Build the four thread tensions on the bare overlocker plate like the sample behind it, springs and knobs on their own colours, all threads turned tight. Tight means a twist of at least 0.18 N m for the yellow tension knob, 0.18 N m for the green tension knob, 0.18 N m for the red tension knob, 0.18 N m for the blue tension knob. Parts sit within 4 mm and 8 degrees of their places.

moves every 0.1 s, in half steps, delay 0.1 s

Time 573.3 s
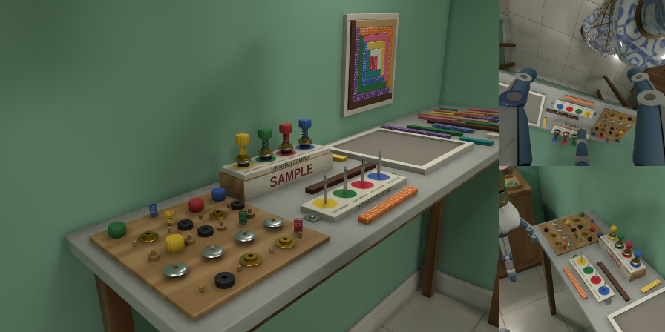C518 R607501390499600500416500445142t500418647i571541647m429541647e636428315

hold
B503501500
B510504500
B519509500
B528513500
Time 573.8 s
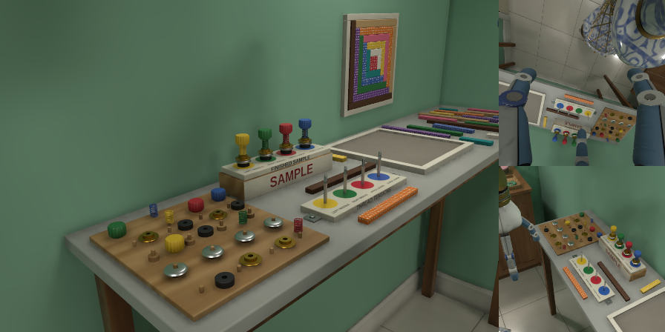C518 R605501392499600500416500445142t500418647i571541647m429541647e635428316

B536517500
B542519500
B545520501
B546521501
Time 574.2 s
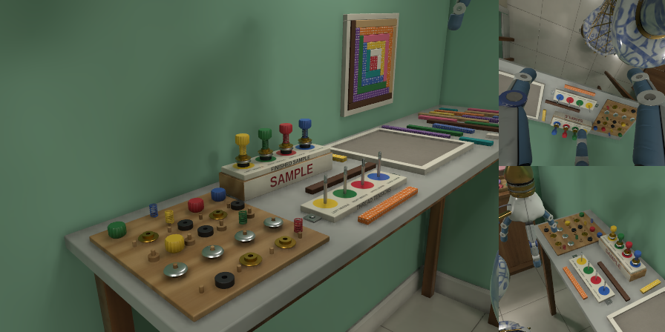C518 R591501401499600500416500445142t500418647i571541647m429541647e622428324

B545521500
B542519500
B536516500
B529513500
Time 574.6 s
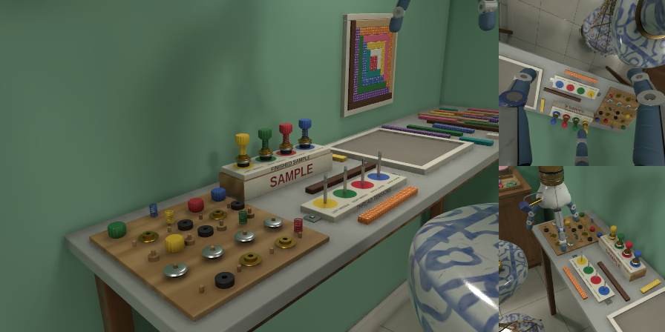C518 R573501412500600500416500445142t500418647i571541647m429541647e605428335

B520509500
B510504500
hold
hold
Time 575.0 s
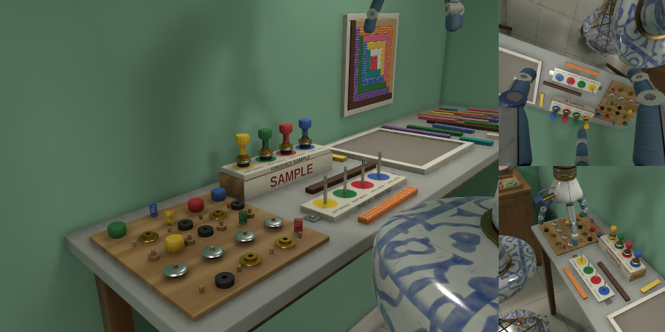C518 R567501416500600500416500445142t500418647i571541647m429541647e597428340

hold
hold
hold
R494500498500504500500t500501500i499500500m501500500
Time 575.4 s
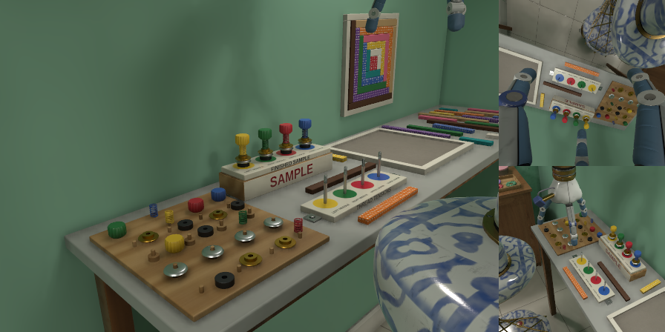C518 R567501416499600500416500445142t500418647i571541647m429541647e597428340

R485500497500510500500t500507500i494497500m506497500
R469500492500516500500t500512500i490494500m510494500
R453500488500522500500t500511500i491494500m509494500
R442500486500524500500t500509499i491495499m509495499
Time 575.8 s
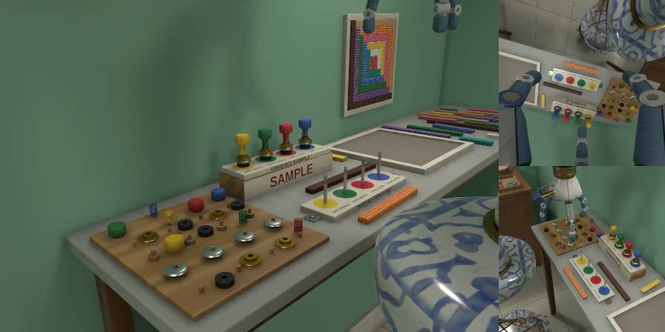C518 R563501415500600500412500453128t500428647i563536647m437536647e596428340

R438504485500526500500t500506500i491495500m509495500
R436518484500526500500t500505500i490495500m510495500
R436532484502526501500t500505500i490494500m510494500
R436544484501526503500t500507500i490494500m510494500
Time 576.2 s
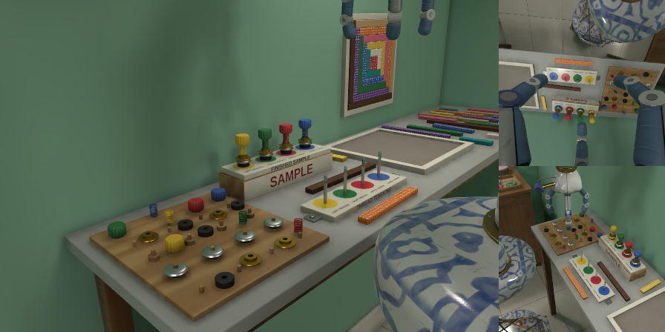C518 R550504411500600500405500470106t500436647i551530647m449530647e591427342

R438552485499526502500t500508500i490494500m510494500
R438556485499526502500t500508500i490494500m510494500
R436556484502524501500t500508500i490494500m510494500
R437556482502524501500t500508500i490494500m510494500
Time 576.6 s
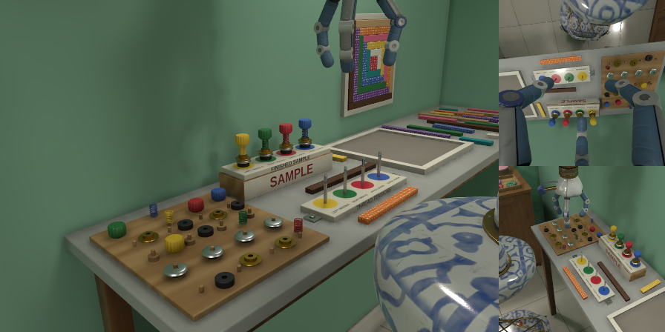C518 R537515409500600500401500489081t500446647i539523647m461523647e584427346

R436556484502526501500t500508500i489494500m511494500
R438556485499526502500t500511500i489494500m511494500
R439554483499526502500t500512500i489494500m511494500
R438554485501526503500t500512500i495497500m505497500
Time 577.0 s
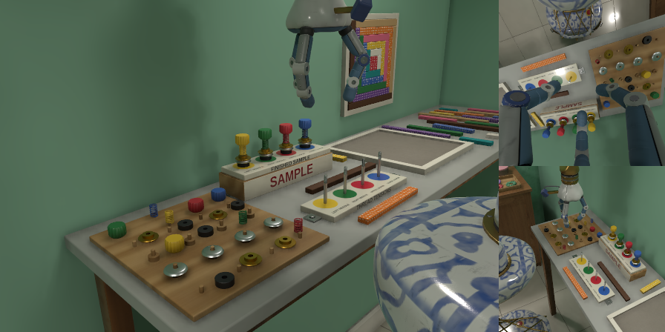C518 R524526405500600500400500507054t500458647i527516647m473516647e573427350

R436556484502526501500t500512500i496497500m504497500
R436556484502526501500t500512500
R438556485501524503500t500507497i488493495m512493495
R438554485501524503500t500502500i499500500m501500500
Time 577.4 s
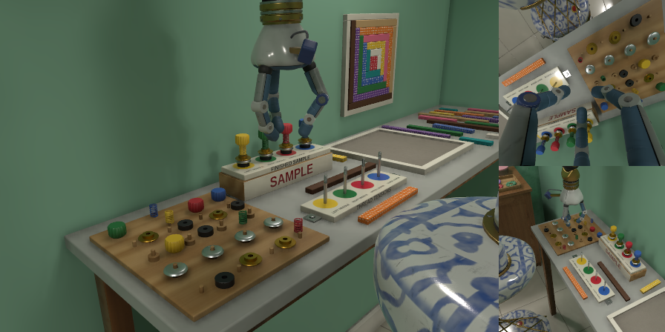C518 R511538402501600501403500526035t500473647i521512647m479512647e561430354

R438554485502526501500t500502500
R436556484500526500500i505503502m495503502
R436556484499526502500e431532502
R436556484501526503500
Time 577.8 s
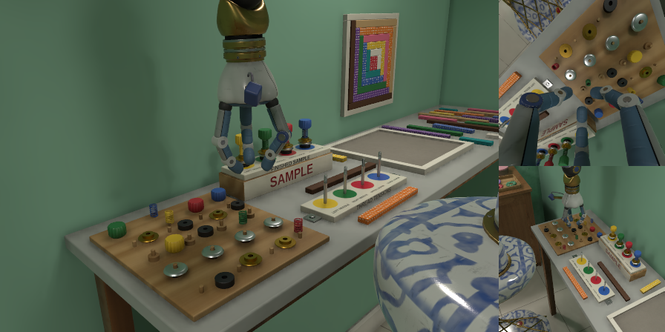C518 R497550399501600500410501543032t500475646i521512647m479512647e547435357

R437554482501524503500
R441552485502524501500
R446548488502524501500
R461534491501520503500
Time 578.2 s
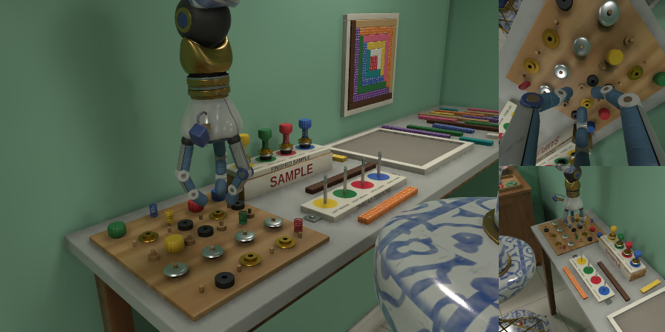C518 R485561396501600501419500559033t500476646i521512647m479512647e533443357

R477520494501514503500
hold
hold
hold
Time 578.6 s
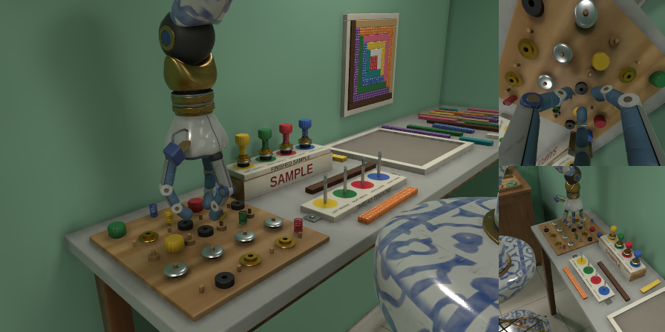C518 R480565395500600501425499566033t500476646i521512647m479512647e527447357

hold
hold
R500502500
R500506500
R500510500
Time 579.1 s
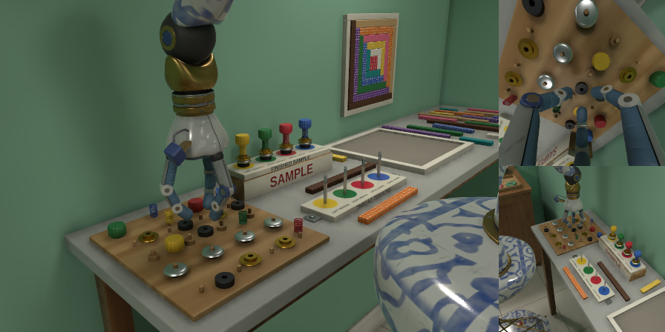C518 R480566395500600501424499566033t500476646i521512647m479512647e527447357

R500512500
R500512500
R501512498
R501512498
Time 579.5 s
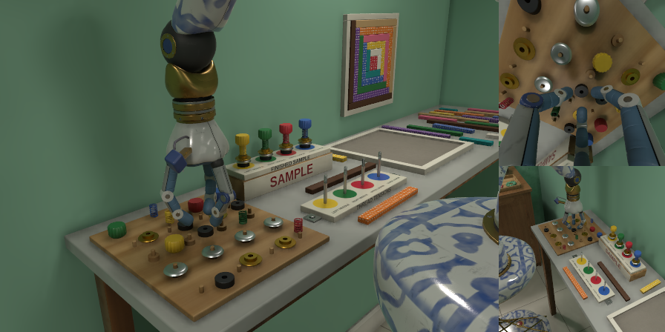C518 R480568395500600501424499566033t500476646i521512647m479512647e526448358

R500512500
R500510500
R502510501
R502508501
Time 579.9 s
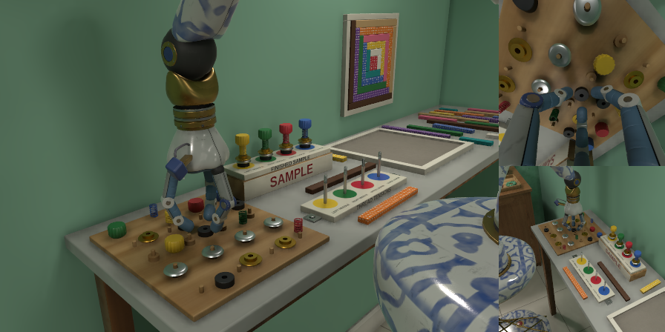C518 R480570395500600501424499566033t500476646i521512647m479512647e525449358

R500508500
R500506500
R500506500
R502506501
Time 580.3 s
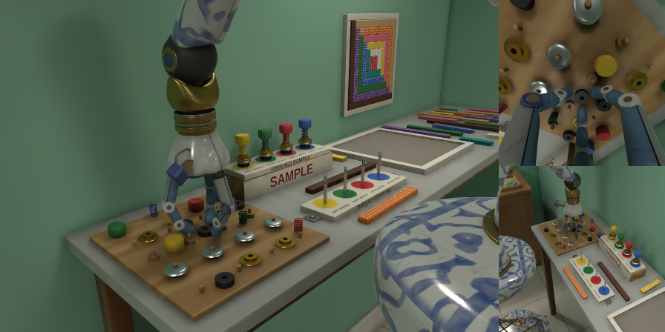C518 R481572395500600501424499566033t500476646i521512647m479512647e524450359

R500506500
R500506500
R500500500
hold
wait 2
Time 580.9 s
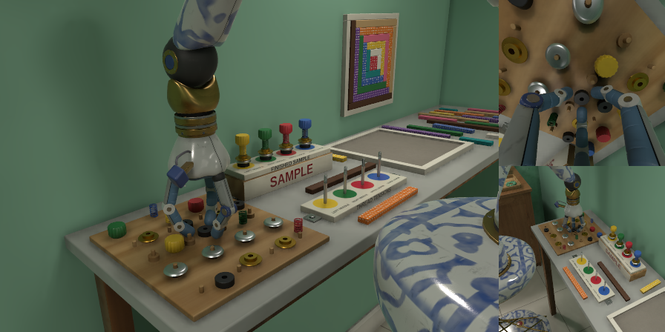C518 R480573395500600501424499566032t500476646i521512647m479512647e524451359

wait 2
Rt500503500i496498500m504498500
R500502500t500509500i492495500m509495500
Rt500501500i497498499m503498499
Rt500505498i493496497m508496496
Rt500508496i489494494m511494494
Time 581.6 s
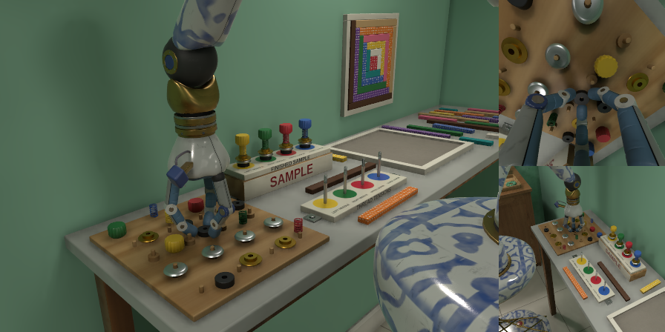C518 R480573395500600501424499566023t500480646i517510646m484509646e524451359

hold
R502498501
R502488501498500499500
R502474501497498501500
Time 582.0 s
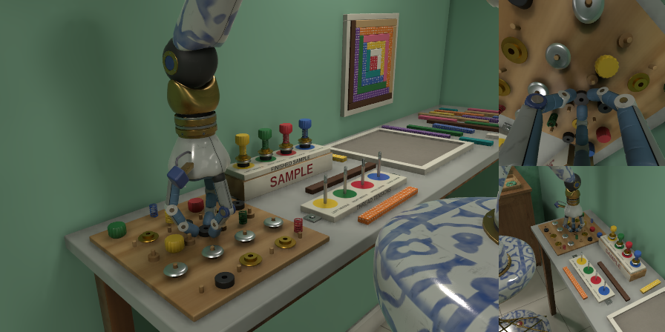C518 R481573395500600501424500566019t500482645i515509645m485509645e524451359

R511446505497490501500m509494496
R527426513498480499500
R553432525500470500500
R575454535500462500500
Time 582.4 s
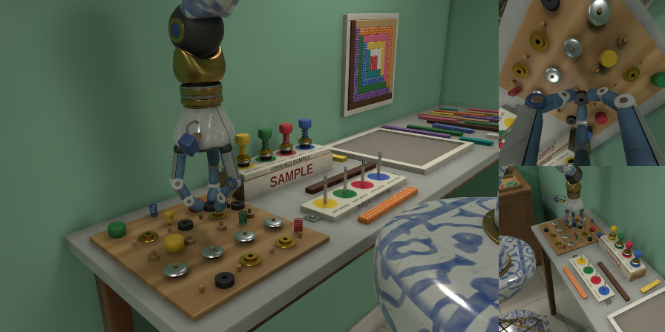C518 R484561396500600500418500558019t500482645i515509645m485509646e530445359

R585476542498456499500
R589492543499454497500
R591500544499454497500
R591500544501456498500
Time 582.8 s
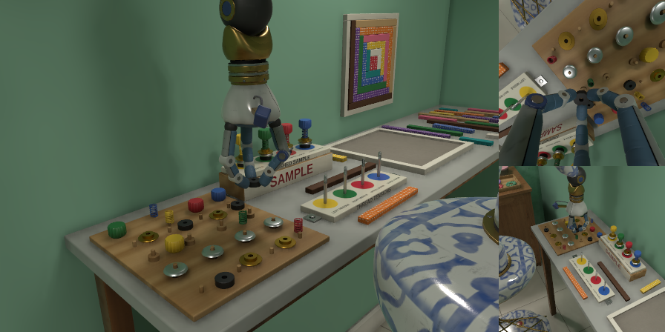C518 R502557405500600500405500530019t500482645i515509645m485509646e542439363

R591500544500456500500
R589500543498454499500
R585500542499454497500
R578500538501458498500
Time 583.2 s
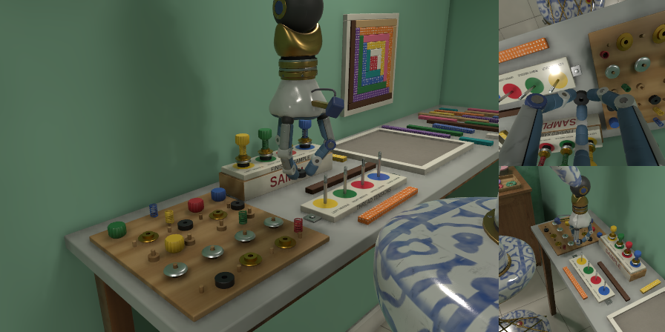C518 R521557414500600499400500498019t500482645i515509645m485509646e552436367

R557500526501466498500
R535500516501478498500
R514500507500488500500
R503500502500496500500
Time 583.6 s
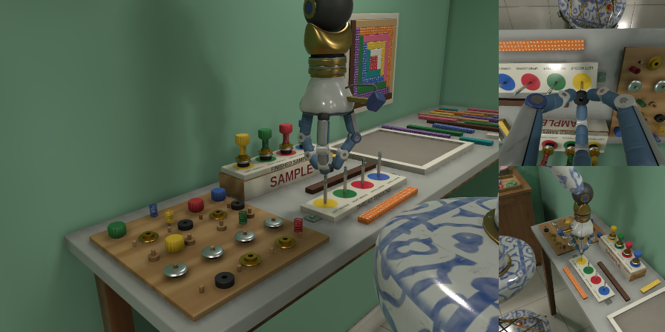C518 R531557419500600500403500477019t500482645i515509645m485508646e558435370

hold
hold
hold
R498502499
R495506497
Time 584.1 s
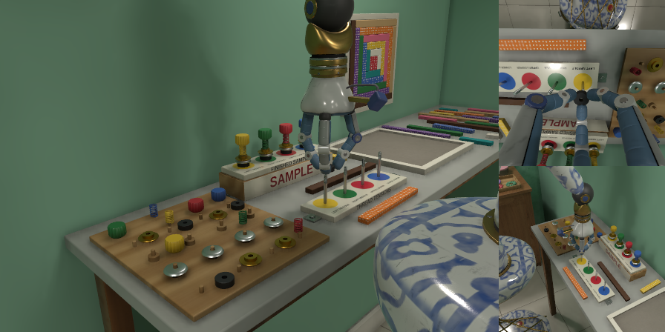C518 R531557419500600500403500476019t500482645i515509645m485508646e558435370

R494508498
R497506498
R500506500
hold
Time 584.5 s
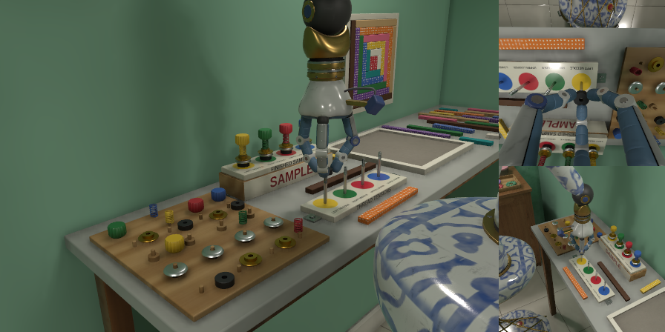C518 R531558418500600500403500476019t500482645i515509645m485508646e557435371

R500504500
R500504500
R500504500
hold
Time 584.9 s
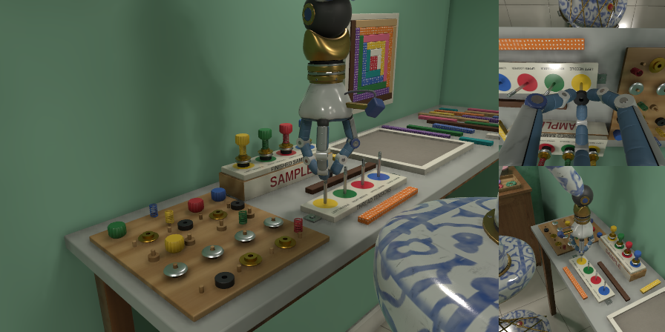C518 R531559418500600500403500476019t500482645i515509645m485508646e556436371

hold
R500514500
R500530500
R500544500e473518523
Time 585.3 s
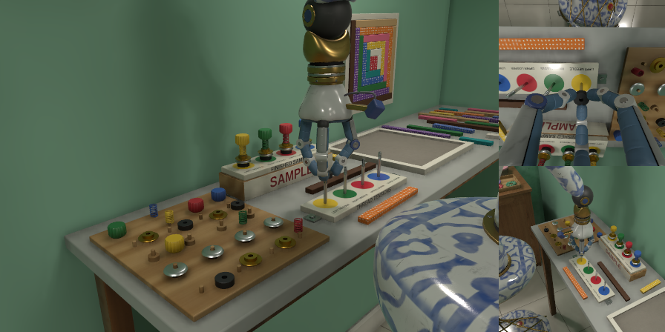C518 R531561418500600500403500476019t500482645i515509645m485508646e556436372

R500546500
R500540500
R500530500t500505498i493496497m507496496
R501516498t500502499i498499499m503499499
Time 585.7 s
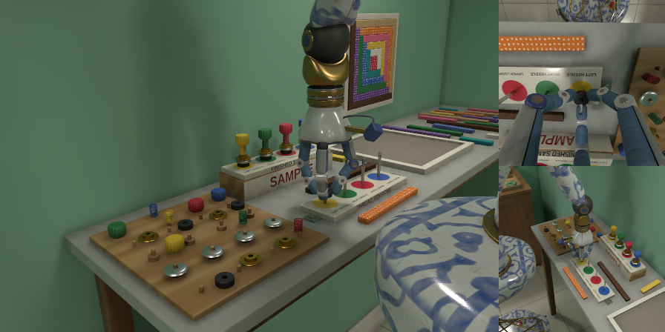C518 R531570418500600500403500476019t500482645i515509645m485508646e551440377

R500506500t500499500i501500500m499500500
R500502500t500499500i501501500m499501500
Rt500498500i501501500m498501500
Rt500498500i502501500m498501500
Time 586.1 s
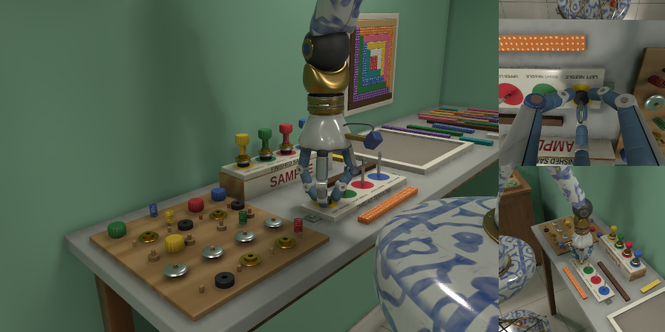C518 R531572418500600500403500476022t500480646i517509646m484509646e550441379

Rt500498500
Ri502501500m497502500
R500496500t500498500i502502500m497502500
R499486497t500498501i502502501
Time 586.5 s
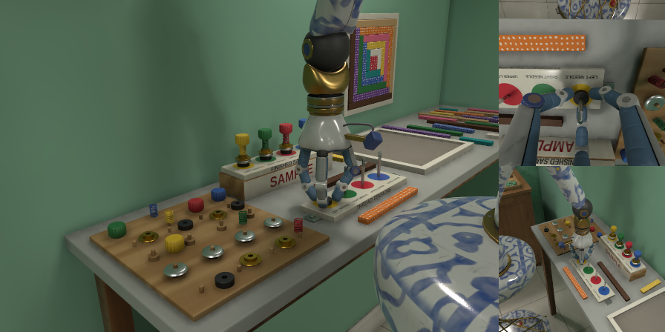C518 R531572418500600500403500476027t500478646i519511646m481511646e550441379

R496476492i502501501
R482468473
R466468451
R448478427
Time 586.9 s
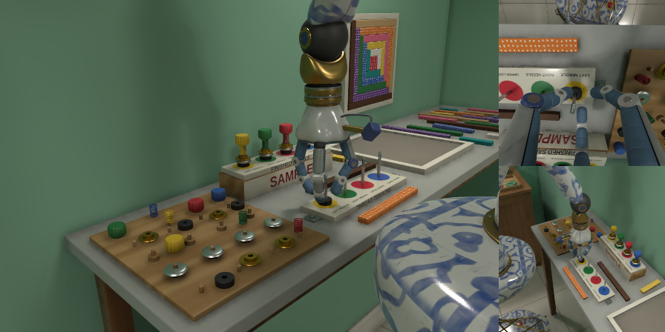C518 R528567415500600500403500476032t500476647i521512647m479512646e551439375

R439492411
R434500404
R434500404
R433500405
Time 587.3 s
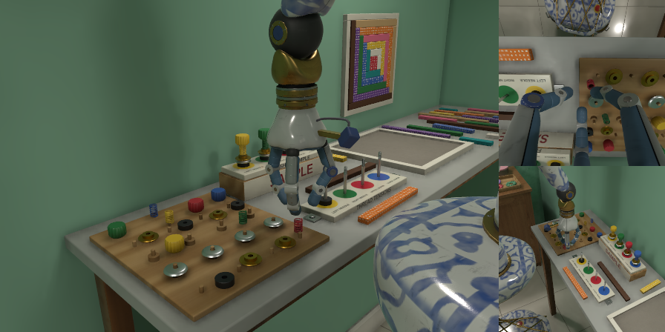C518 R515565396500600500403501476032t500476647i521512647m479512646e549436365

R433500405m499500500
R434500404
R434500404
R437500407e472510455
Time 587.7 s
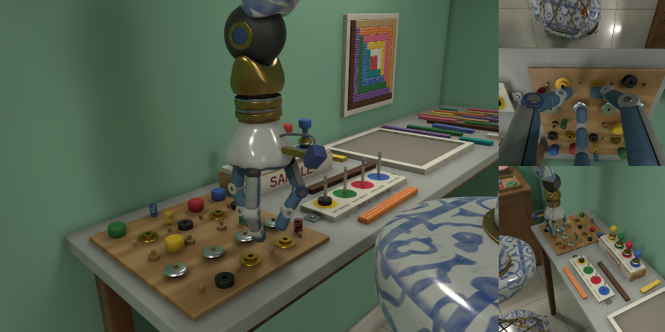C518 R501565377501600500403501476032t500476647i521512647m479512646e544436356

R442500418
R459504442
R478506468
R492504487
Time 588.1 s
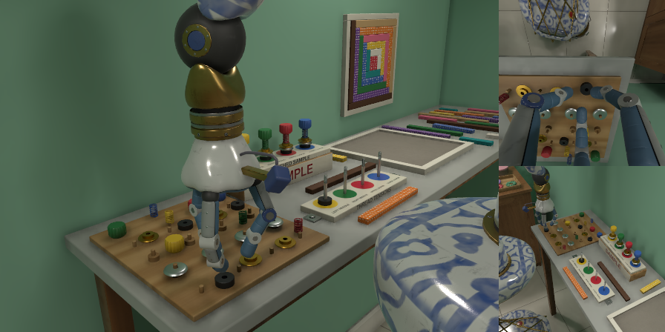C518 R491566362501600500403501476032t500476647i521512647m479512646e538438348

hold
hold
hold
hold
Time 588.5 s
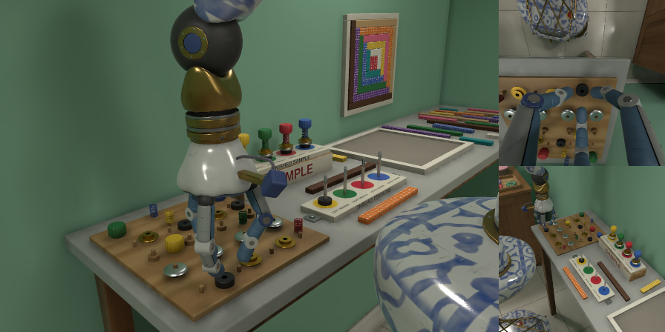C518 R490566361500600500403500476032t500476647i521512647m479512646e537439347

R500510500
R500520500
R499524502
R501524503
R500520500
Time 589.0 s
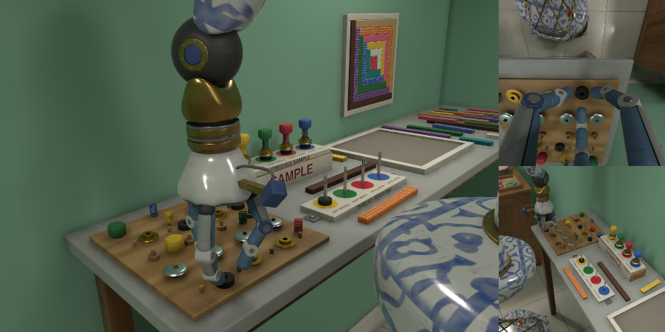C518 R490569361501600500403500476032t500476647i521512647m479512646e535440348

R500516500t500503500i498499500m502499500
R500510500t500505500i496498500m507497500
Rt500505500i496498500m509495500
Rt500505500i496498500m504498500
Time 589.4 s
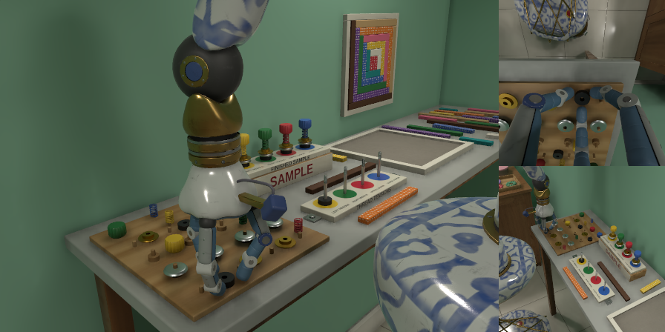C518 R490573361500600500403500476028t500478647i519511646m481511646e532442349

Rt500505500i496498500m504498500
Rt500502499i498499499m502499499
Rt500504498i494496497m507496497
Rt500507496i490494495m511493494
R500498500t500509496i489494495m511493494
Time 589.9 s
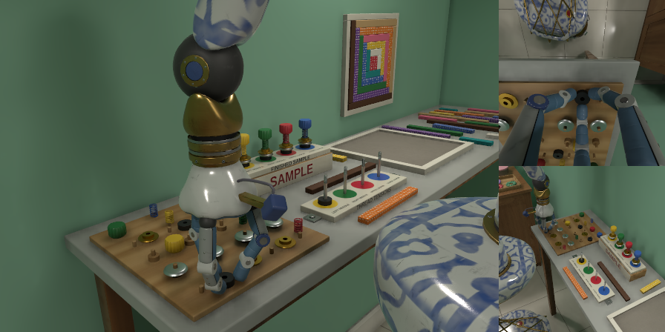C518 R490573361500600500403500476021t500482647i517510646m485509647e533442349

R503490502t500508496
R515474517
R526462537
R542456559
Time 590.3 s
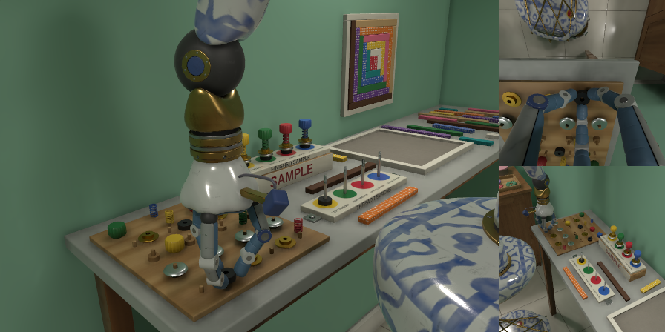C518 R491571362500600500403500476019t500482646i516509646m486508646e535440349

R557456576
R563456585
R565458586
R565470586
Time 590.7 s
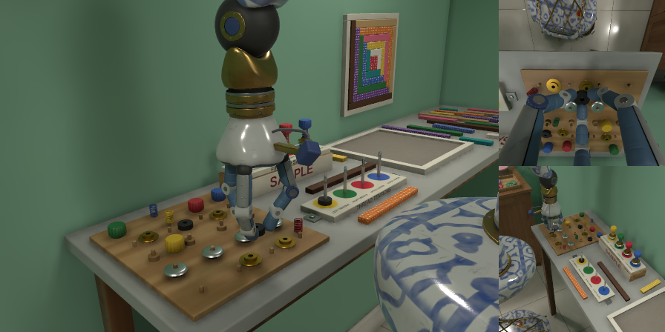C518 R502561377500600500403500476019t500482646i516509646m486508646e547435354

R565482586
R565492586
R563496585
R562500587
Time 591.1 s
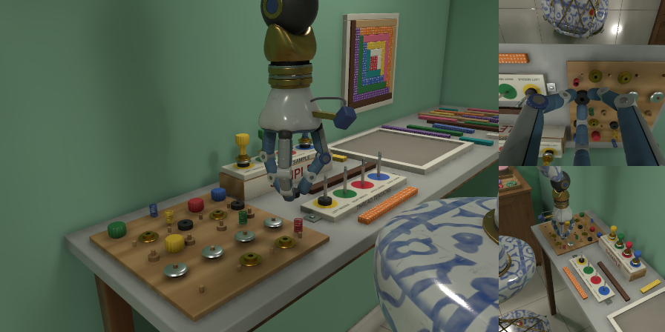C518 R516557394500600499403500476019t500482646i516509646m486508646e555432359

R562500587
R565500586e502508533
R566500585
R561500581t500507497i489496495
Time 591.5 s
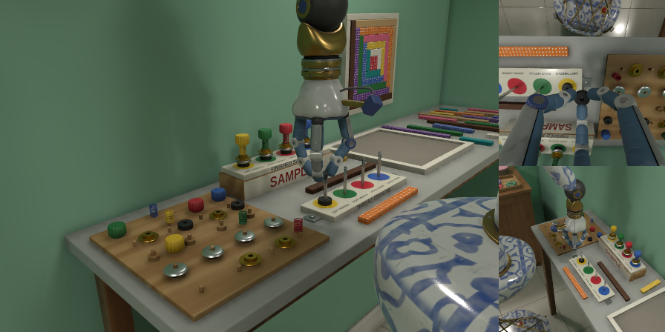C518 R529557412500600499403500476019t500482646i516509646m486508646e557434366

R557500576
R541500554
R522498532
R508498513
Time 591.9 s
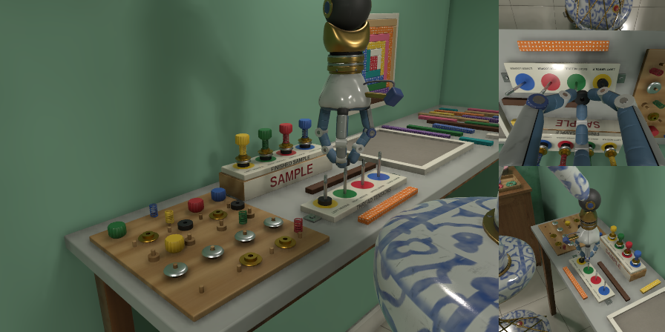C518 R541557427500600499403500476019t500482646i516510646m485508646e558436374

hold
R500500500
hold
hold
R500504500
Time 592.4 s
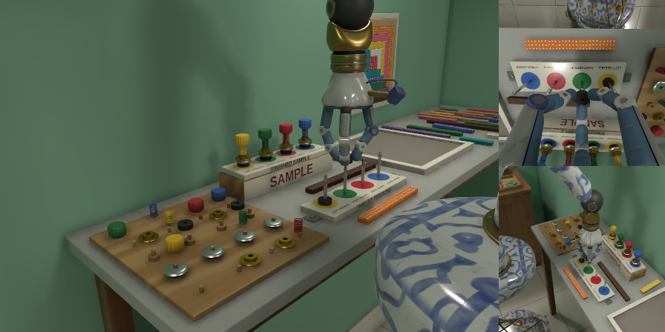C518 R542557429500600500403500476019t500482646i516510646m485508646e558436374

R500508500
R500510500
R500508500
hold
